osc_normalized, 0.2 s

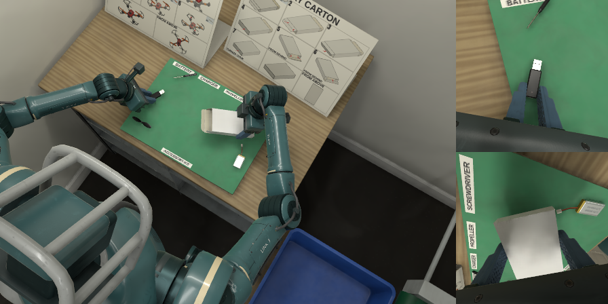R 541 -94 73, -15 34 -93, -91 -41 -1, 73. L 520 216 27, 40 -27 -88, -55 -83 0, 17. Base. Camera 106 -243 1242, 27 12 -95, 41 -91 1

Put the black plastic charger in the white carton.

[0.000, 0.000, 0.000, 0.000, 0.000, 0.000, -0.28, -0.002, -0.024, 0.089, 0.049, 0.019, -0.043, 0.76, 0.000, 0.000, 0.000]
